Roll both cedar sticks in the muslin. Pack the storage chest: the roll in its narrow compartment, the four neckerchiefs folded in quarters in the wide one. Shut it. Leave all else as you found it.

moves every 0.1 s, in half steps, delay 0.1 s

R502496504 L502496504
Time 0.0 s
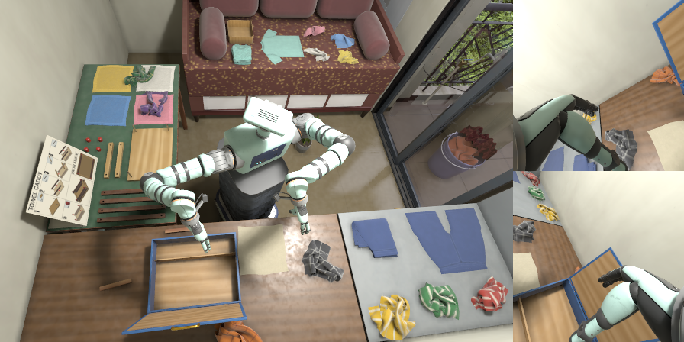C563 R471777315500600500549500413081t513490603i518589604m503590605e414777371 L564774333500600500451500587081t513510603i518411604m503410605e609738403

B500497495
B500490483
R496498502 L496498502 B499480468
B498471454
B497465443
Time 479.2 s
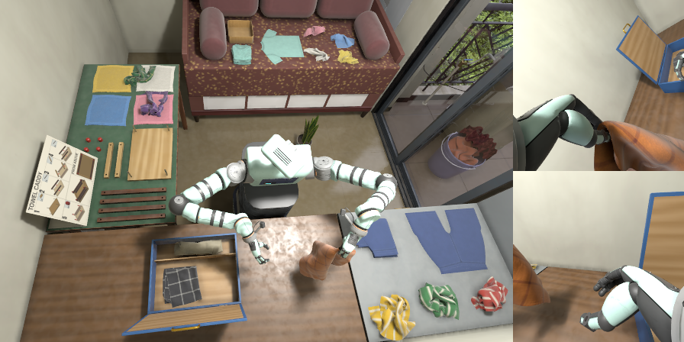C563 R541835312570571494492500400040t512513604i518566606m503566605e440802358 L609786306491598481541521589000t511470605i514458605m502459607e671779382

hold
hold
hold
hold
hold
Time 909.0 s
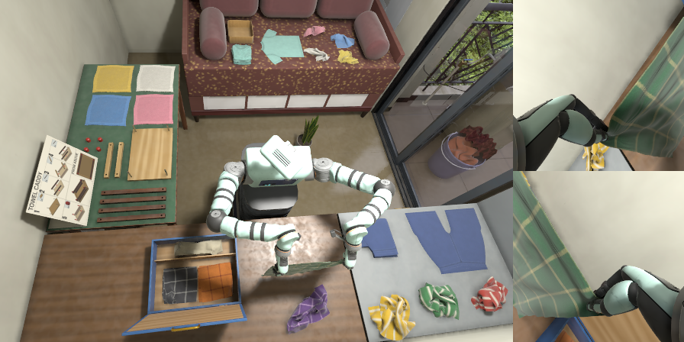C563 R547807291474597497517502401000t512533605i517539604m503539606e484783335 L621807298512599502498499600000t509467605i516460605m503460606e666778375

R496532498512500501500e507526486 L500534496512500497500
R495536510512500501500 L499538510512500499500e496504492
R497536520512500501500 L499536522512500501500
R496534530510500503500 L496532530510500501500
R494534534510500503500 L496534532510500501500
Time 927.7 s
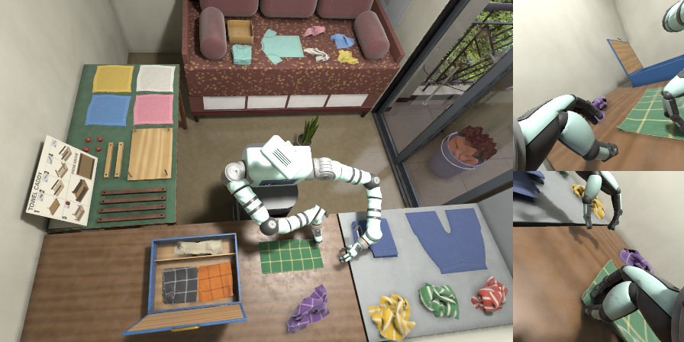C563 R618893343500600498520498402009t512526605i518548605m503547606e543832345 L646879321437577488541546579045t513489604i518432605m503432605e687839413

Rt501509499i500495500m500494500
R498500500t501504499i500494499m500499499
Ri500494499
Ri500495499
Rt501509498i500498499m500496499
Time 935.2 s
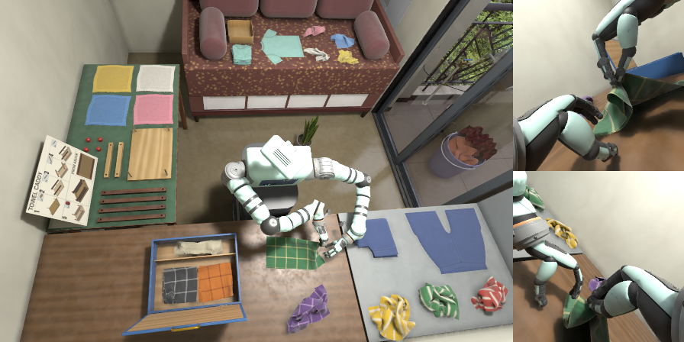C563 R619871334509593464522463410000t511536604i518538604m503543606e543822343 L630888328437577488541545579045t513489604i518432605m503432605e682852421

R497500520508500500500 L507498514504486508500
R499500526508500502500 L509498517505484510500
R499500524506500502500 L509498517506484508500
R497500518506500500500e502516504 L507498512504486506500
R497498512506500500500e500518502 L504498508502492506500
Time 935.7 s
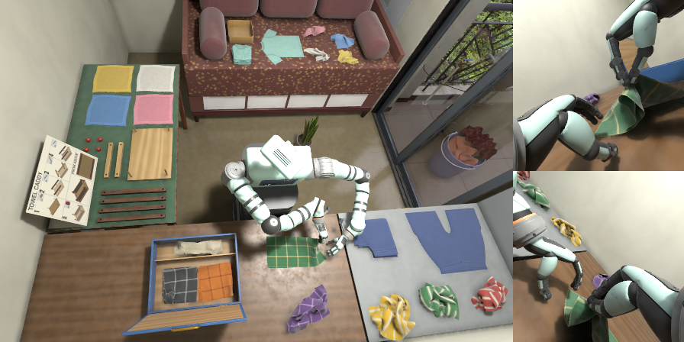C563 R619872339507595469523468408000t511536604i518538604m503543606e544822344 L633888332433573483527544586045t513489604i518432605m503432605e682852428

R498498508 L500498506502496504500
R498498506
L500496502500498500500
hold
R498496502
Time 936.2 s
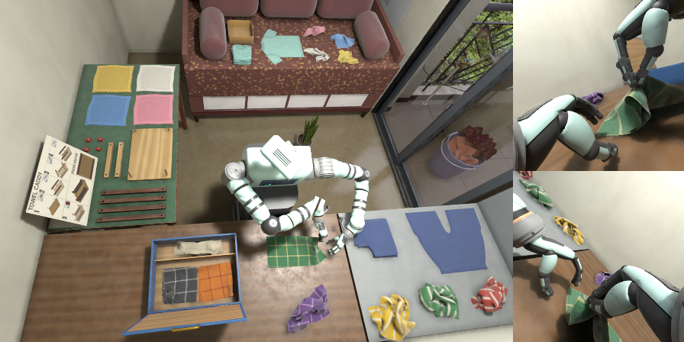C563 R619872341507596472523471407000t511536604i518538604m503543606e544825344 L633888333432571481521544587045t513489604i518432605m503432605e681852430

Lt500497500i500503500m500503500
L494498504500496500500t500496500i500502500m500501500
R498494502e506486502 L488500507500492502500t501491499i500505500m500502500
Re504484500 L483500511500486504500t500498500i500501500
R498492502 L479502515500482504500t500501500
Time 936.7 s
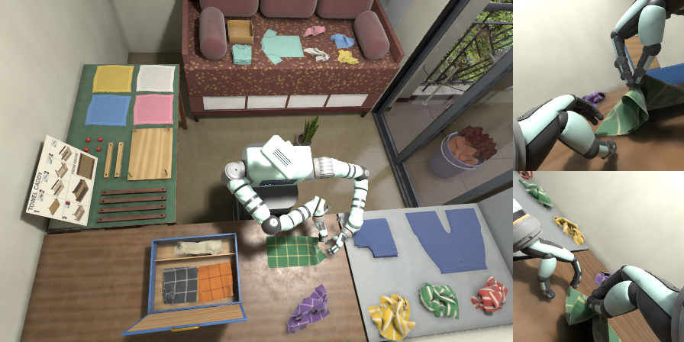C563 R619872341507596472523471407000t511536604i518538604m503543606e544822344 L632889334432570477514544589035t513483604i518436605m503434605e681852433

R498492502 L477504515500482504500
L475502515500482504500
R498494502 L473502513500484504500
L471502510500488504500
L470500506500494502500
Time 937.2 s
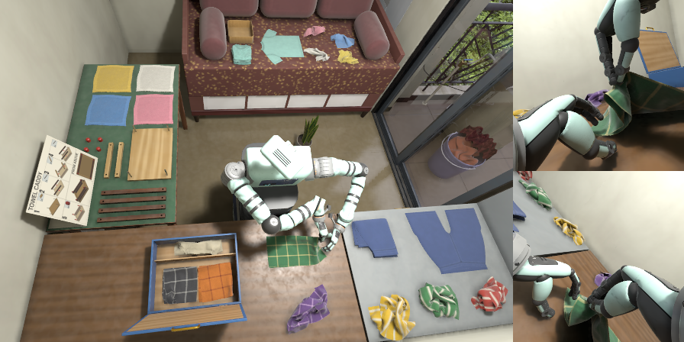C563 R619871341507596472523471407000t511536604i518538604m503543606e544822344 L626890336434567467500544590038t513486604i518435605m503435605e681851437

L466500504500498500500
L466500502
L470498496
L481496487
L493496476
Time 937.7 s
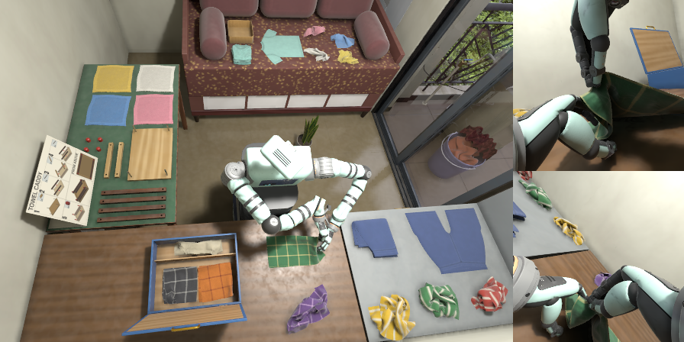C563 R619871341507596472523471407000t511536604i518538604m503543606e544822344 L618891336434567465498544590038t513486604i518435605m503435605e683849431

L502496470
L504496468
L508496468
L510494470
L507494476
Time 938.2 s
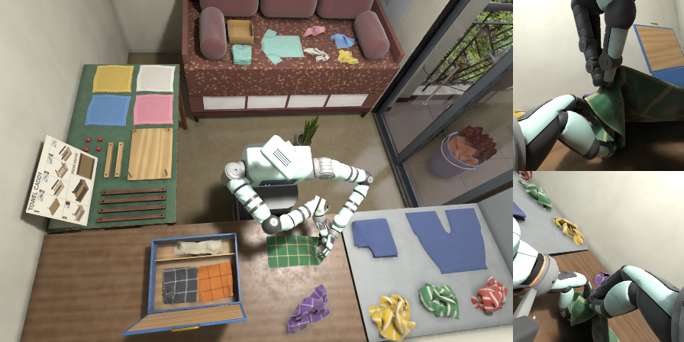C563 R619871341507596472523471407000t511536604i518538604m503544606e544822344 L620891326434567466498544590038t513486604i518435605m503435605e684849421

L507496480
L505496486
L502496492
hold
hold
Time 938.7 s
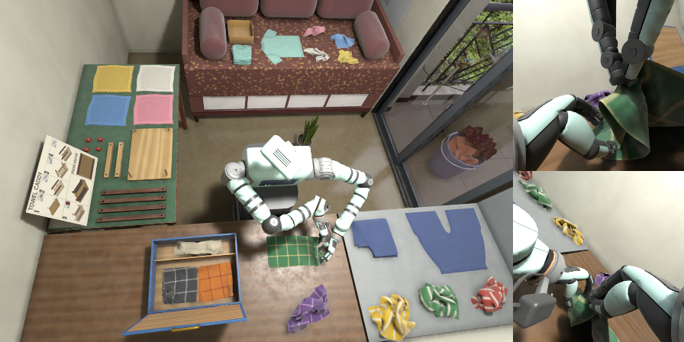C563 R619871341507596472523471407000t511536604i518538604m503544606e544822344 L621891323434567466498544590038t513486604i518435605m503435605e684849419

hold
Re502492502 L504494504t500506500i500494500m500495500
L512490505t500512500i500488500m500489500
L522484507t500516500i500484500m500484500
L528484510t500516500i500485500m500484500
R498498502 L528484510m500490500
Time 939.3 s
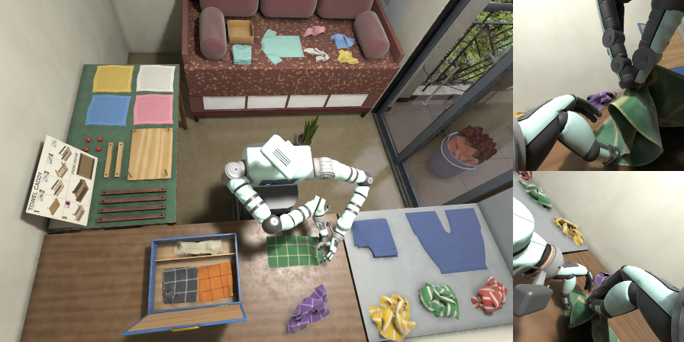C563 R619871341507596472523471407000t511536604i518538604m503544606e544821344 L624889324434567466498544590059t513496605i518424605m503424605e684849422

R498500504502500500500 L527486514e499500524
R500506506504500502500 L527488518
R502508508506500502500 L525490521
R504508508506500500500 L525492523
R504510508506500500500e504518506 L525492523
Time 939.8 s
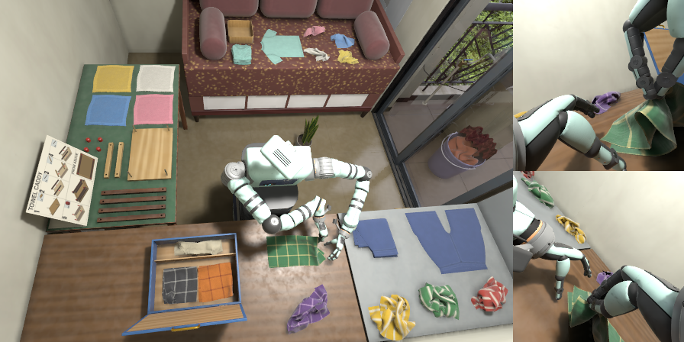C563 R620873342506597475523475406000t511536604i518538604m503544606e545822344 L633886328434567466498544590080t513507604i518415605m503415605e683849432

R502510508e502524506 L525492523
R502510508504500500500e502526506 L523494523
R504512508508500502500e502528506 L521496521
R503516510508500502500e504528508 L517496517
R503522514508500500500e503526510 L511494513
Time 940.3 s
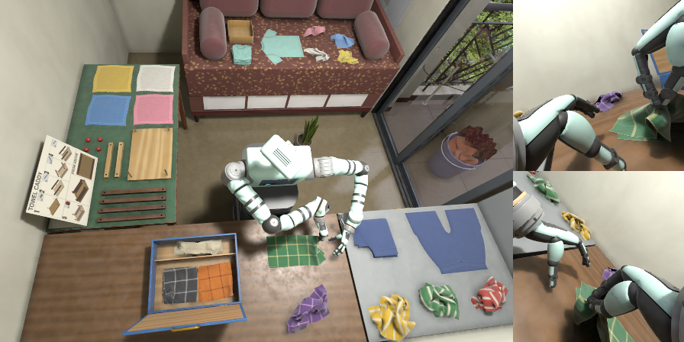C563 R621877344505598480523480405000t511536604i518538604m503544606e545828346 L639886334434567466498544590080t513507604i518415605m503415605e681849439

R503524514510500501500e503532512 L507496510
R503522514510500503500e501534512 L506496508
R501518512508500502500e501530512 L502496506
R502510508e499524510 L502496504
R500504506502500500500e500518508
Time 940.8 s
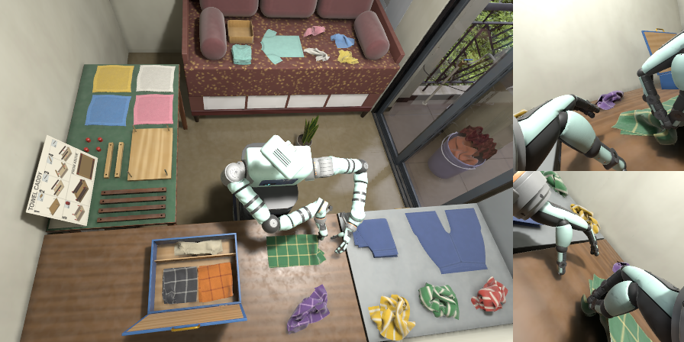C563 R623884347502599489523489403000t511536604i518538604m503544606e546837349 L642885336434567466498544590080t513507604i518415605m503415605e680850442

R498502504502500500500e500512504
L498496502
hold
hold
hold
L492496492502498498500
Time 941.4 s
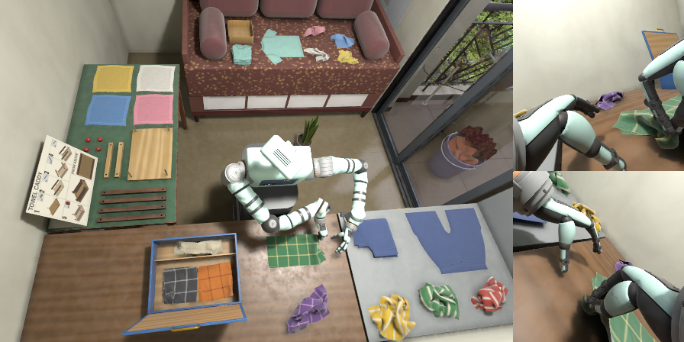C563 R623885348502599490523490403000t511536604i518538604m503544606e545839349 L643885336434567466498544590080t513507604i518415605m503415605e680850442

L485498479506496496500
R498496502 L478498467510494497500
L474496457512492495500
L472496454512492493500
L472496454510492493500
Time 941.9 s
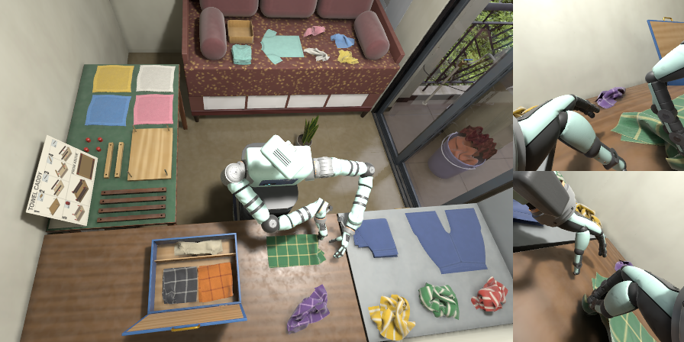C563 R623884348502599490523490403000t511536604i518538604m503544606e545839349 L638886327438572468495537593080t513507604i518415605m503415605e688836424

L472498456510492493500
L474502461508494494500
L479506473504496496500
L481510483
L488510493
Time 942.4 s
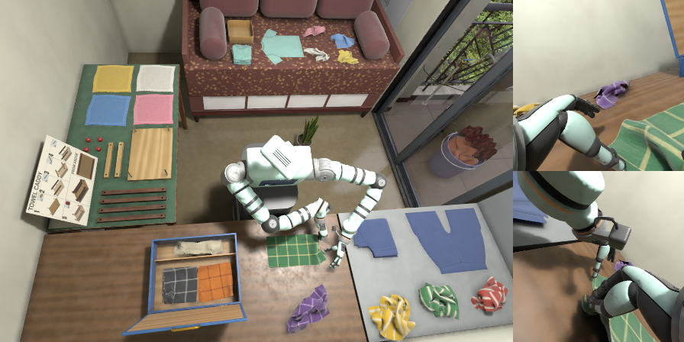C563 R623885348502599490523490403000t511536604i518538604m503544606e546839350 L631888317443576470491531595080t513507604i518415605m503415605e689826405

L494508500
hold
hold
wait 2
L498498500
L496498500
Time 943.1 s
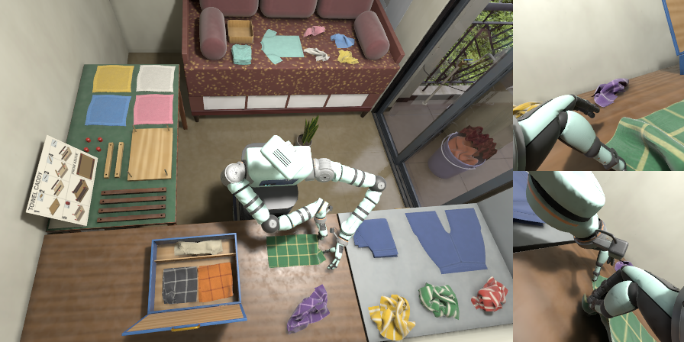C563 R623884348502599490523490403000t511536604i518538604m503544606e546839350 L630890316443577470491530595080t513507604i518415605m503415605e688827404

hold
hold
L498498500
hold
L498498502
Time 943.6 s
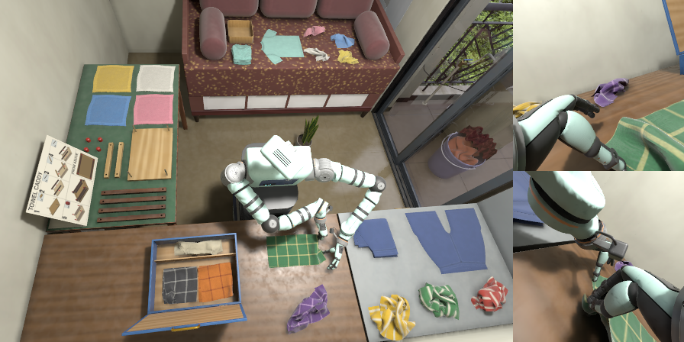C563 R623884348502599490523490403000t511536604i518538604m503544606e546839350 L630890316443577470491530595080t513507604i518415605m503415605e688828404

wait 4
L498498502
hold
L498498502
L498500502
L498500500
L500498496
L502498492t498501500
L507498488
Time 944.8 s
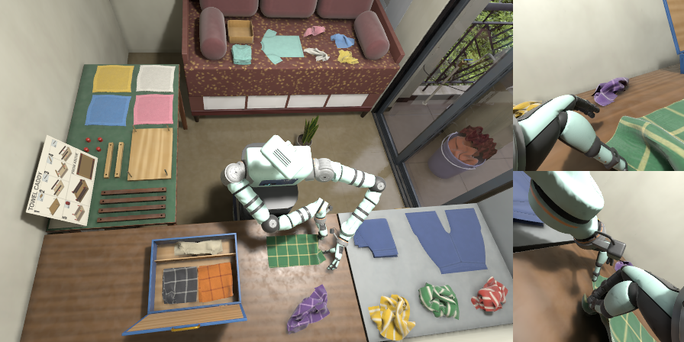C563 R623884348502599490523490403000t511536604i518538604m503544606e546839350 L631891315443577470491530595080t514507604i518415605m503415605e688828404

L511498485t497499500
L513498481
L513498481t496498500
L511500479
L511500479
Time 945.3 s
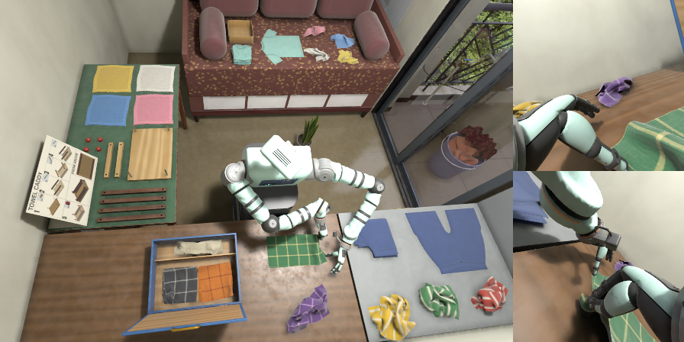C563 R623884348502599490523490403000t511536604i518538604m503544606e546839350 L634891310443577471491530595081t515508604i518415605m503415605e688830402

L511498479t494497501
L509500480
L507500482t493496501
L507500484
L505500488t492495501
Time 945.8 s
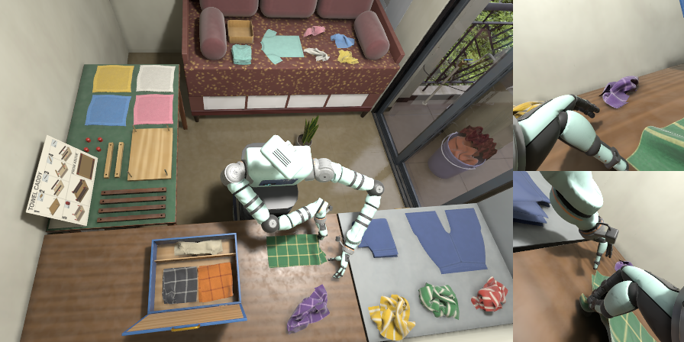C563 R623884348502599490523490403000t511536604i518538604m503544606e546839350 L637891305443577471491530595081t515509604i518415605m503415605e687832400

hold
L498500498t491495501
L498500498
hold
Lt491495500
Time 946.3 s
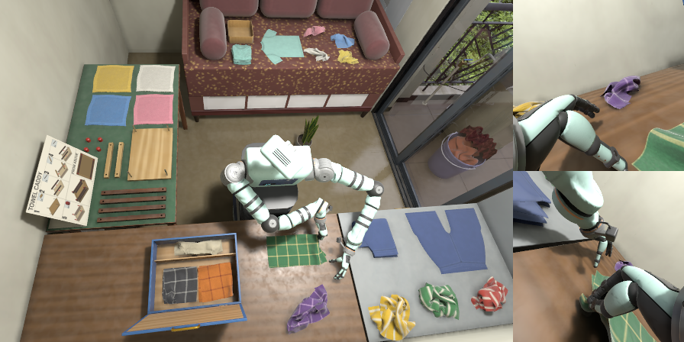C563 R623884348502599490523490403000t511536604i518538604m503544606e546839350 L638891304443577471491529595081t514508604i518415605m503415605e686832399

hold
R498494500500500496500 L498498500t490494500
R498490500499500490500e493488490 L500496502
R498486500499502482500e491474481 L504492504
R498482502497502478500e489468479 L506488506
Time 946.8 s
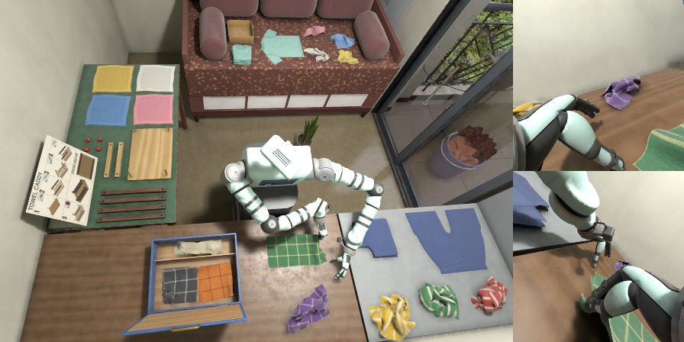C563 R623883348508599489523488403000t511536604i518538604m503544606e545838348 L639890304443577471491529595077t510504605i518415605m503415605e687832399

R498480502497502476500e489468479 L506486508t496500500
R498480500497502476500e489470481 L505484510496502498500t501502500
R498482500497502478500e487484485 L505488524494504500500t506504500
R498484500497502478500e487498489 L506490538494504504500t507504500
R498486500497500480500 L507492548492504506500
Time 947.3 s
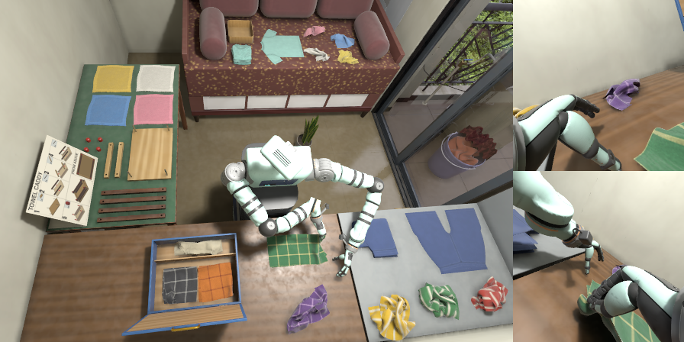C563 R624879347532594486516480403000t511536603i518538604m503544606e540830342 L641888309442575469493533594079t510506604i518415605m503415605e688834408

R500486502499500480500 L507494554492506504500
R500488500499502480500 L509494555492506504500
R498488498497502480500 L507494554492506506500t501500500
R498488500497502480500 L507494554492506506500
R498488500497502480500 L507494552492506506500e472552569
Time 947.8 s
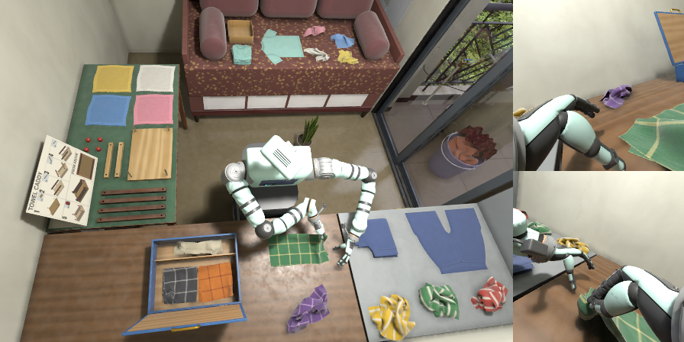C563 R624876347547587484512476404000t511536603i518538604m503544606e537832341 L644886322438571467496539592080t512507604i518415605m503415605e686842424

R498488500497500482500 L507494546492504506500e471550558
R498490500499500486500e490518499 L506496538494504504500e476536545
R500494500499502490500e492524502 L503496526496504502500
R500494500498502494500e494520504 L499496516
R498496502498500496500e496514502 L497496510
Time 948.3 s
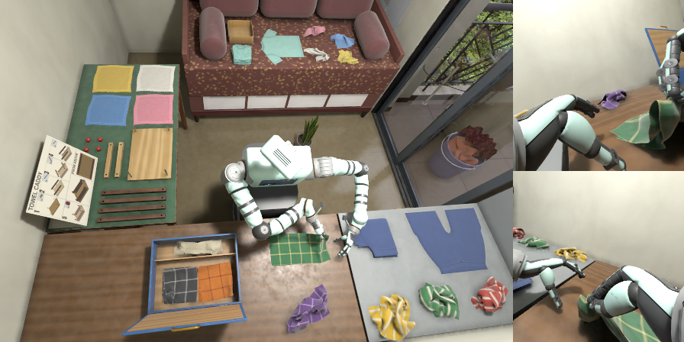C563 R625874346558579482507473404000t510536603i518538604m503544606e534837340 L646886332435568466498544590080t513507604i518415605m503415605e680851439

R498496502 L498496504498500502500
hold
hold
R498492502500500498500e496506502
R496486500500502496500e494514502
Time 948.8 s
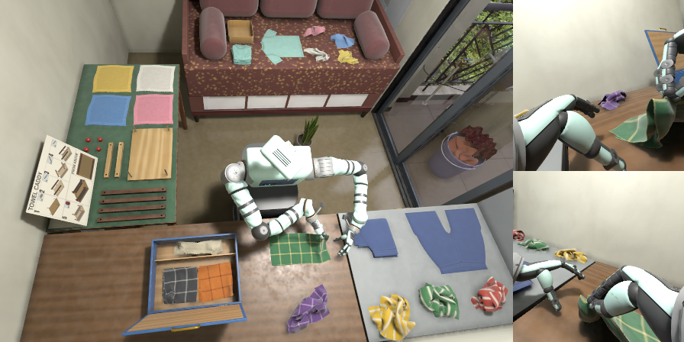C563 R625873346560578482507473404000t510536603i518538604m503544606e533839340 L646886333434567465498545589080t513507604i518415605m503415605e680852439

R494480498498502494500e492516502
R494478498496502492500e490518501
R496478500496502492500e492516504
R496482500498502494500e494516504
R496486500e496516504
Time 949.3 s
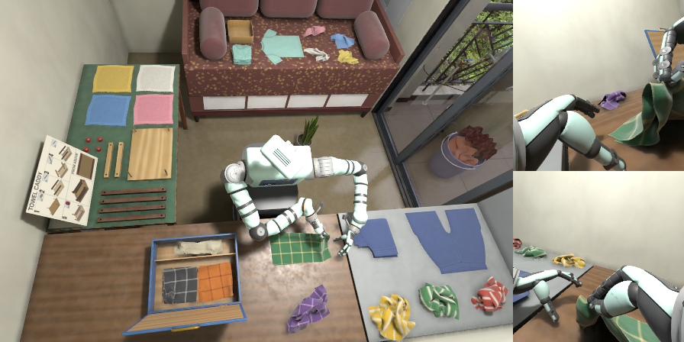C563 R625869345564575480504471404000t510536603i518538604m503544606e531842341 L646886333434567465498545589080t513507604i518415605m503415605e680852439

R496492500e496516504
R498494502498500498500
hold
hold
hold
L492498506502498500500t500504499i500496499m500496500
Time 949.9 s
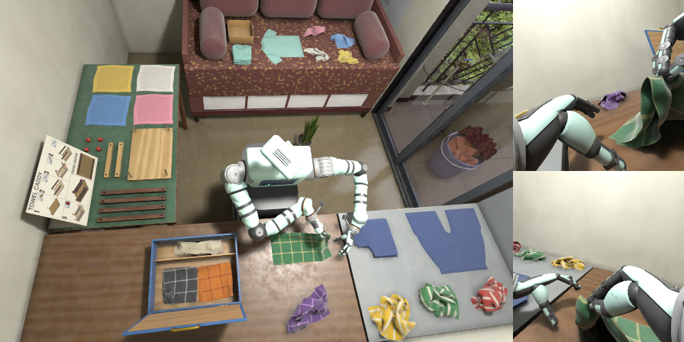C563 R624867345565573479503470405000t510536603i518538604m503544606e530845342 L646886333434567465498545589080t513507604i518415605m503415605e680852439

L485500509506496504500
L477502513508494506500
L471504516508492508500
L469504516510492509500
L469506514510492509500
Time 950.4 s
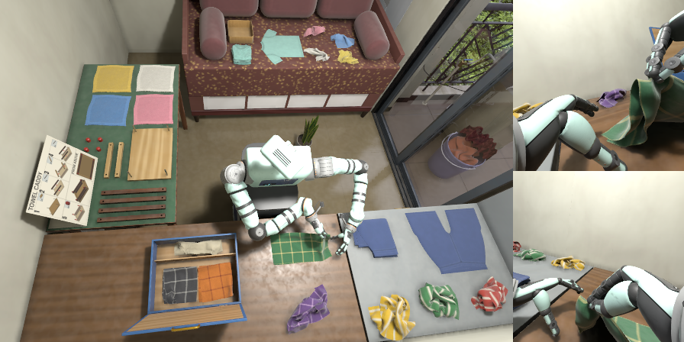C563 R624867345565573479503470405000t510536603i518538604m503544606e530845342 L641887335433566465492540591081t513510603i518411604m503411605e680850441

L467508510508494508500
L468508508508494506500
L468504504508494504500
L466502502506496504500
L466502500
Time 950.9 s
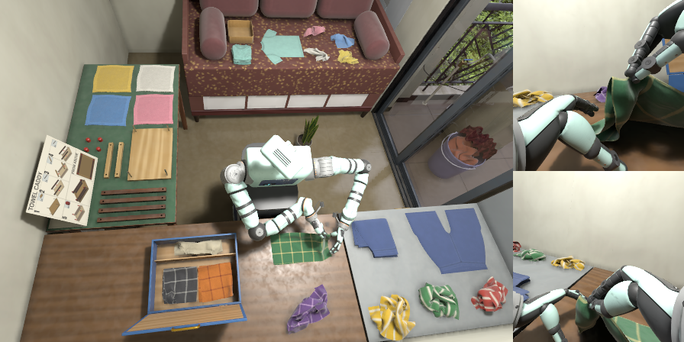C563 R624867345565573479503470405000t510536603i518538604m503544606e530845342 L633889337431564466483531593081t513511603i518411604m503411605e683845438

L468498496
L481496485
L493496476
L502496472
L506496470
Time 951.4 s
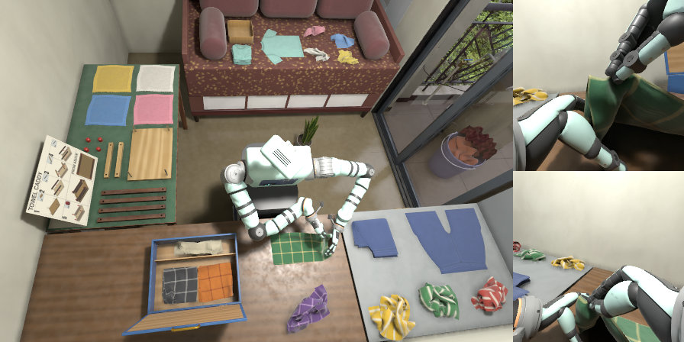C563 R624867345565573479503470405000t510536603i518538604m503544606e530845342 L627890333430563466482530594081t513511603i518411604m503411605e685843429

L508496468
L510496470
L512494471
L512494473
L511496477
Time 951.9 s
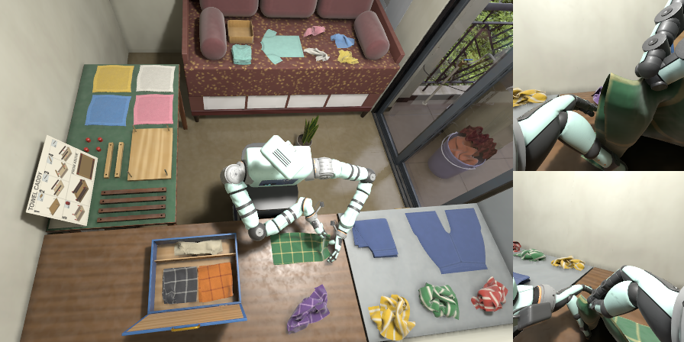C563 R624867345565573479503470405000t510536603i518538604m503544606e530845342 L630890325430563467482530594081t513511603i518411604m503411605e686844423

L509496482
L505496488
L502496492
L500496498
hold
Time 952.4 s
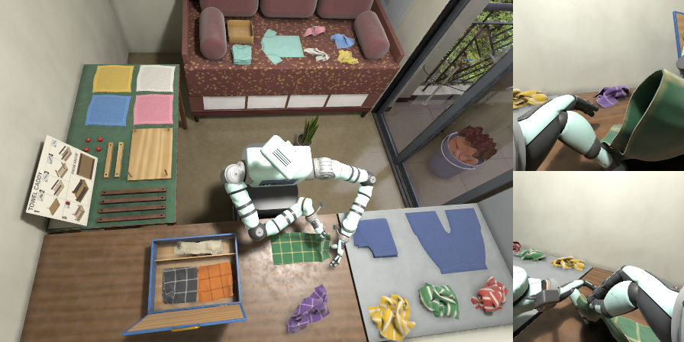C563 R624867345565573479503470405000t510536603i518538604m503544606e530846342 L632890320430563466482530594081t513511603i518411604m503411605e686845420

hold
L498498504t500495501i500505501m500505500
L498498506
L498498508t500494501i500505501m500505500
L498498508t500493500i500506500m500505500
L496496506t500494500m500505500
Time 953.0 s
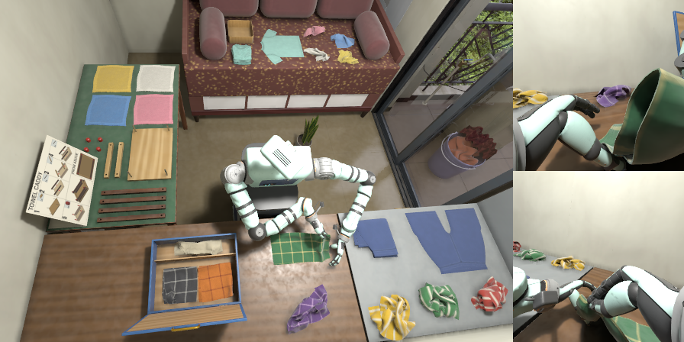C563 R624867345565573479503470405000t510536603i518538604m503544606e530845342 L632890321430563466482530594076t513505604i518417605m503416605e685845421

L496496506t500495500i500504500m500505500
L498498508t500494500i500505500m500505500
L498498508t500494500i500505500m500505500
L498498506t500494500i500504500m500505500
L498498506t500495500i500505500m500505500
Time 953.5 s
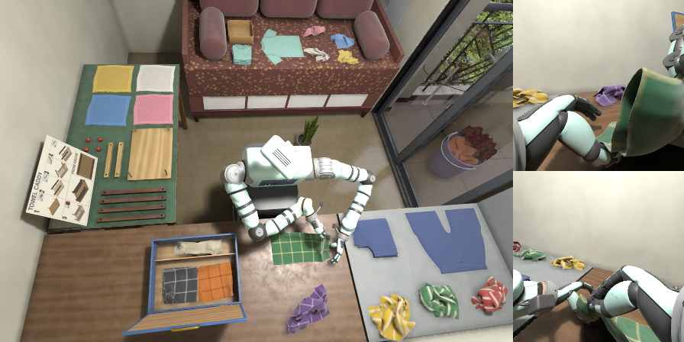C563 R624867345565573479503470405000t510536603i518538604m503544606e530845342 L632890322430563466482530594060t513496604i518425605m503423605e685845422

L498498506t500495500i500505500m500505500
L496498506t500495500i500505500m500505500
L496498508t500495500i500505500m500505500
L498498508t500496500i500505500m500505500
L498498508t500496500i500505500m500505500
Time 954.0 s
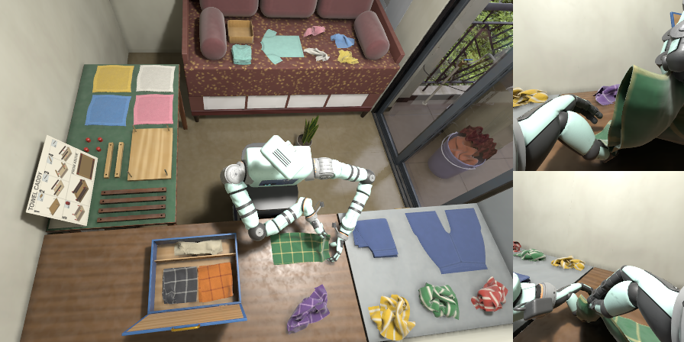C563 R624867345565573479503470405000t510536603i518538604m503544606e530845342 L631891324430563466482530594045t513489604i518432605m503431605e685845423

Lt500496500i500505500m500505500
L496496506t500496500i500505500m500505500
L496496508t500496500i500505500m500505500
L498498508t500496500i500505500m500505500
L498498506t500496500i500505500m500505500
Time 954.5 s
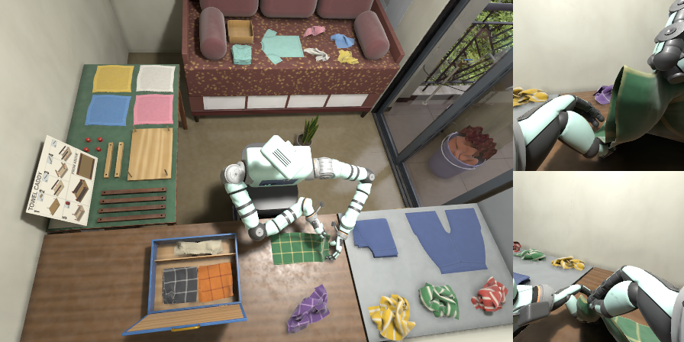C563 R624867345565573479503470405000t510536603i518538604m503544606e530845342 L631891325430563466482530594031t513483604i518440605m503439605e685845425

L498498506t500496500i500505500m500505500
L498498506t500496500i500506500m500505500
L498498508t500496500i500506500m500505500
L498498508t500496500i500506500m500505500
L496498506t500496500i500506500m500505500
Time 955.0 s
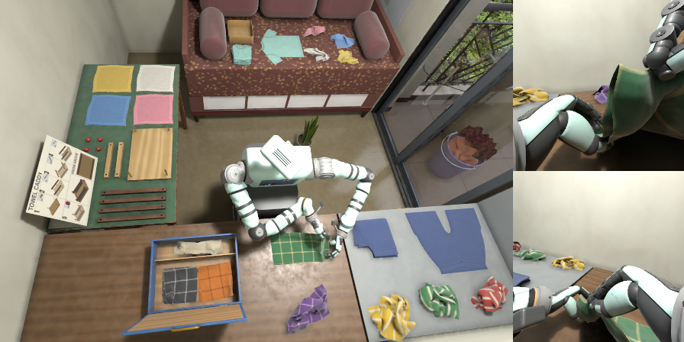C563 R624867345565573479503470405000t510536603i518538604m503544606e530845342 L631891327430563466482530594018t513478605i518448606m503446605e685846426

L496498506t500496500i500506500m500505500
L498498508t500495500i500506500m500505500
L498496508t500495500i500506499m500505500
L496496506t500495500i500507499m500506500
L498498506t500495500m500506500
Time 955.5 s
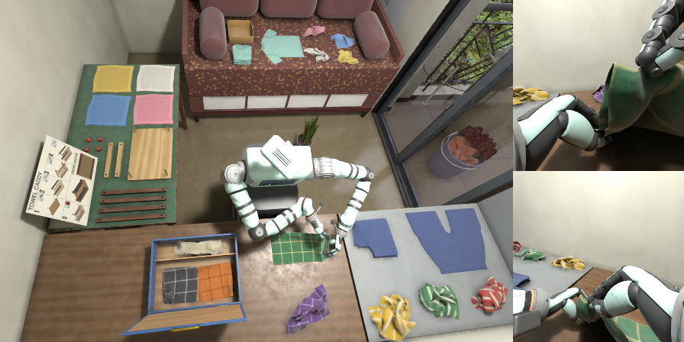C563 R624867345565573479503470405000t510536603i518538604m503544606e530845342 L631892328430563466482530594004t513472605i518456606m503454606e685846427

L498498508t500494500i500504499m500506500
L498500508t500495499i500502499m500505499
L498500504t501489497i499506498m500505498
Lt502481494i498511496m501507496
Lt503477492i498513494m501509495
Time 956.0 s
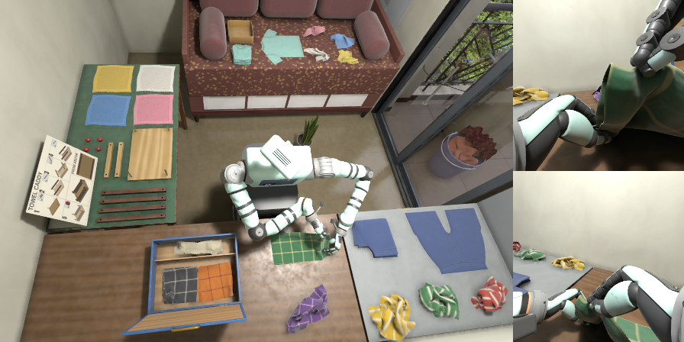C563 R624867345565573479503470405000t510536603i518538604m503544606e530845342 L630892329430563466482530594001t512472606i518460605m503457607e684846428

hold
hold
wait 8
R498496500
R498496498 L498498500 B499500500
R498496494 L498498494 B497501500
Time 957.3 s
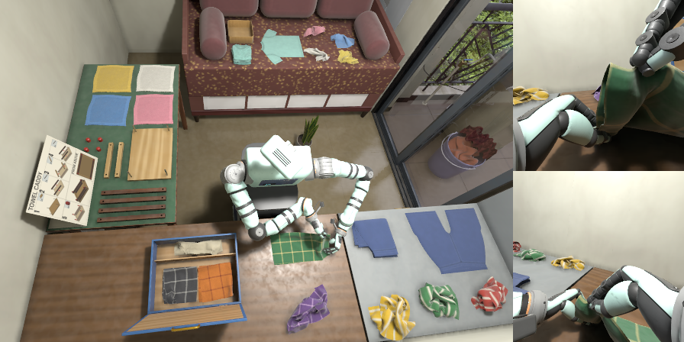C563 R624867345565573479503470405000t510536603i518538604m503544606e530845342 L630892329430563466482530594000t512471606i516461605m504458606e684846428

R497496490 L497498490 B494502500
R497496488 L497500486 B492502500
R497496484 L497498482 B490502500
R495498478 L497498478 B488502500
R495498474 L495500476 B487502500
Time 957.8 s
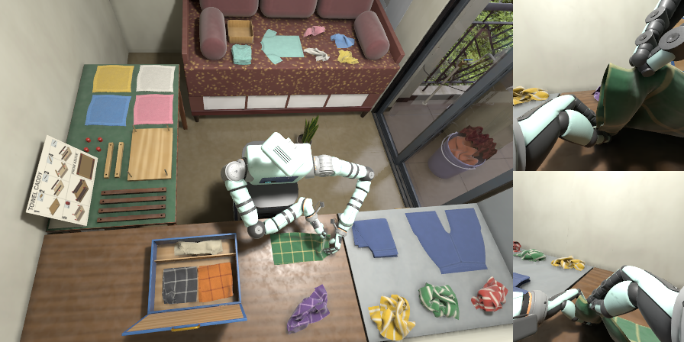C563 R624867345565573479503470405000t510536603i518538604m503544606e528844345 L630892329430563466482530594000t512471606i516460605m504458606e686846428

R495496474e491482487 L495498476 B486503500
R495496474e491480487 L496498472 B485503500
R495496474 L498500472 B485503500
R495496474 L495498474 B486503500
R495498474 L495498474 B487502500
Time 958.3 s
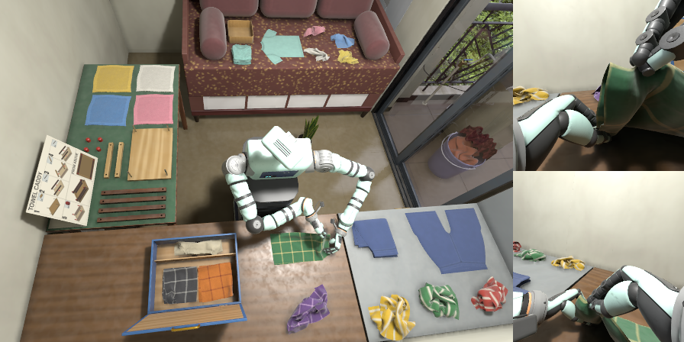C563 R625867345565573479503470405000t510536603i518538604m503544606e526840350 L630892329430563466482530594000t512471606i516460605m504458606e686846428

R495498476 L497500476 B488502500
R495496480 L495498480 B489502500
R497496484 L497498484 B491502500
R497496488 L499498488 B493502500
R496498492e498490496 L496500494 B495501500
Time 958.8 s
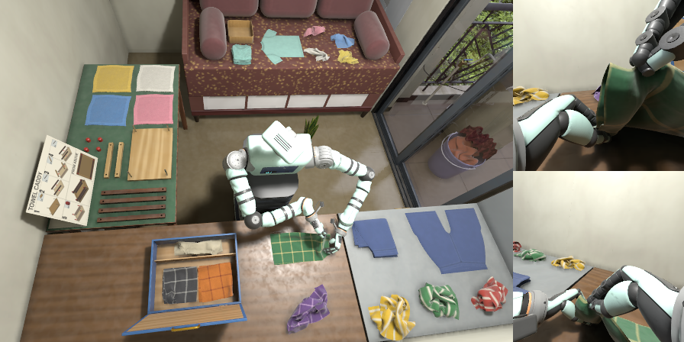C563 R625867345565573479503470405000t510536603i518538604m503544606e525839354 L631892330430563466482530594000t512471606i516460605m504458606e686846428

L498498498
L498498500
hold
hold
hold
